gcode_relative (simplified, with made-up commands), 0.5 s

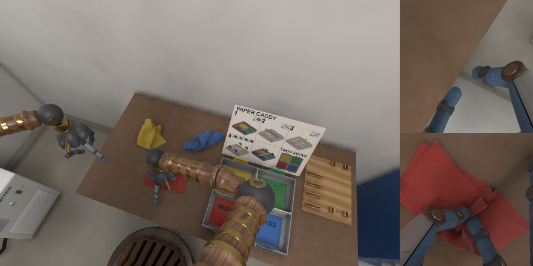R 502 4 22, 0 1 -100, 0 100 1, 0, tips 0 -8 178, 124 0 174, 1 10 178, -128 0 172. L 499 402 147, -1 0 -100, -97 25 1, 30, tips 0 25 179, 146 0 157, 0 -25 179, -144 0 159. Base. Camera 257 -259 1090, 45 15 -88, 31 -95 0

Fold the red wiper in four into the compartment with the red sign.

T1 G91 G1 X-0.2 Y0.0 Z20.7
T1 M100 (ring) 6.5 0.0 3.3
T2 G91 G1 X0.0 Y0.0 Z0.0 A0.0 B0.0 C0.0 S30.2
